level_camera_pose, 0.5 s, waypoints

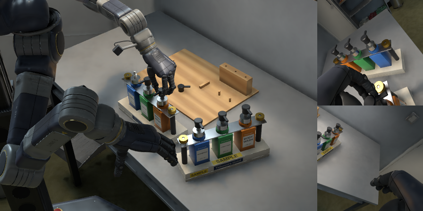R -90 776 763, 0 100 0, 92 0 38, 96, tips 15 -12 123, 21 106 124, 4 106 125, -13 107 122, -28 104 102. L -62 972 1278, 0 100 0, -74 0 67, 13, tips 17 -33 124, 25 -61 125, 6 -62 124, -9 -40 59, -21 -40 53. Base. Camera 1160, -5 63 78, 100 7 0
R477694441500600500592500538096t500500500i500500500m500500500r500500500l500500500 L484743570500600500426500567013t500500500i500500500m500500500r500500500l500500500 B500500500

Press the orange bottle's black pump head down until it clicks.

L484743569500600500426500567000t500475490i497513495m500511495r499497497l500498497
